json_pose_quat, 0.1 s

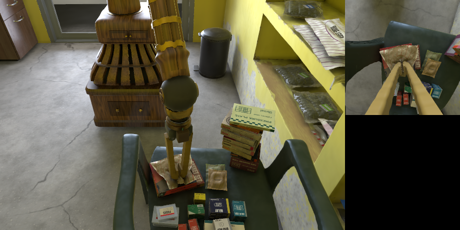R 982 303 487, 0 0 -100, -30 95 0, 1. Camera 1496 297 1167, -76 -2 -64, -1 100 -1
{"arm": {"position": [0.982, 0.303, 0.487], "rotation": [0.000, 0.153, -0.988, 0.001], "gripper": 0.001}}

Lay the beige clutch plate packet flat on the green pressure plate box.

{"arm": {"position": [0.982, 0.303, 0.495], "rotation": [0.000, 0.152, -0.988, 0.001], "gripper": 0.000}}
